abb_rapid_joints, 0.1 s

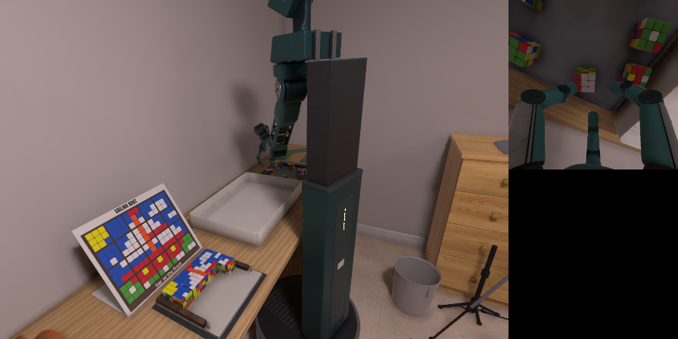R joints 26 26 79 -28 -77 -136, 501 -259 872, -1 1 -100, -33 94 1, 58, tips 0 -37 152, 32 19 153, -32 19 153. Torso joints 723. Base. Camera -584 768 1443, 71 -60 -38, -66 -75 -7
MoveAbsJ [25.9,26.5,79.1,-27.6,-77.3,-136.0], vmax, fine, tool0;
g_MoveTo 57.7;
Set_thumb [0.0,-37.1,152.1];
Set_index [32.3,18.6,152.7];
Set_middle [-32.1,18.5,152.8];
Set_torso [722.7];
Set_base [0.0,0.0,0.0];

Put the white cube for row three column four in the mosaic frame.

MoveAbsJ [27.1,28.5,72.2,-29.1,-73.0,-132.5], vmax, fine, tool0;
g_MoveTo 57.8;
Set_thumb [0.0,-36.6,152.6];
Set_index [32.8,19.1,152.5];
Set_middle [-32.5,18.2,152.8];
